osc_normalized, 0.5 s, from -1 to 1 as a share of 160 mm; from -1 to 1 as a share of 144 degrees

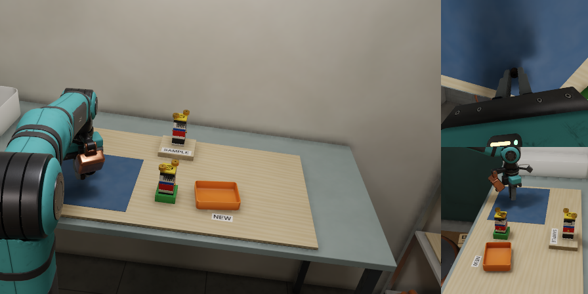R 567 205 875, 0 0 -100, 74 -68 0, 15. Camera -322 -348 1652, 83 15 -53, 26 -96 13

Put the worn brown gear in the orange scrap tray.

[0.138, -0.515, 0.428, 0.002, 0.001, 0.176, 1.00]
